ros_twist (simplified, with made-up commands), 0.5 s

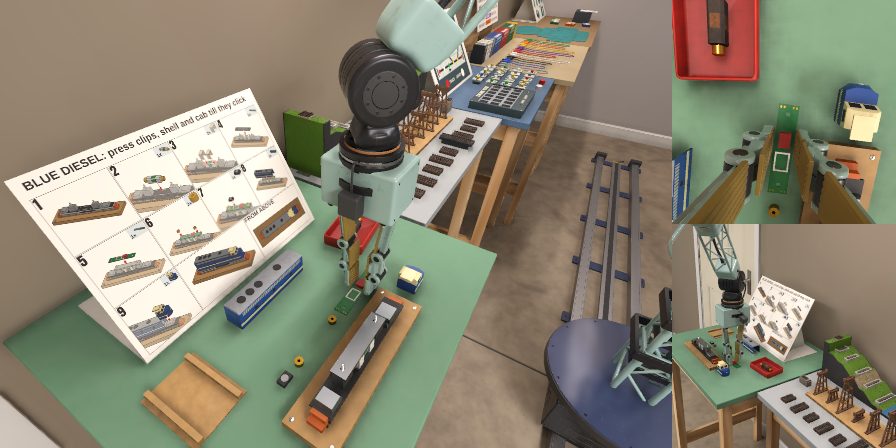R 615 -684 26, 0 0 -100, 0 100 0, 26. Camera 1024 -483 505, -66 -42 -62, -54 84 1

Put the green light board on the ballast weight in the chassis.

twist: {linear: {x: 0.001, y: 0.000, z: -0.002}, angular: {x: 0.00, y: 0.00, z: 0.00}}
gripper: {position: 0.009}
